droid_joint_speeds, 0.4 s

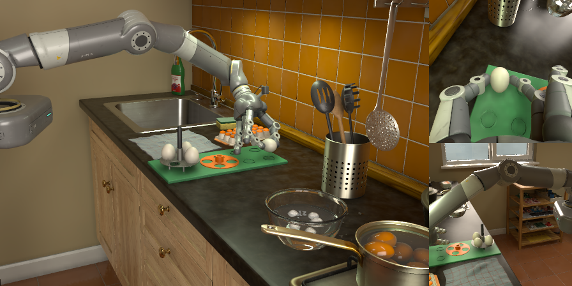R joints -20 73 23 48 135 -93 47, 807 194 61, 37 -63 -68, -81 -58 9, 37, tips 0 -33 176, 30 109 170, 0 28 178, -30 106 171. Torso joints 844. Base. Camera 584 -1237 514, 4 95 -30, 100 -4 1

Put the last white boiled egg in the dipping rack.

[0.33, -0.58, 0.21, 1.09, -0.61, 0.53, -0.84, 0.85, 0.000, 0.000, 0.000, 0.000, 0.000, 0.000, 0.000, 0.000, 0.000, 0.000, -0.003, 0.002, -0.001, 0.000, 0.000, 0.000]
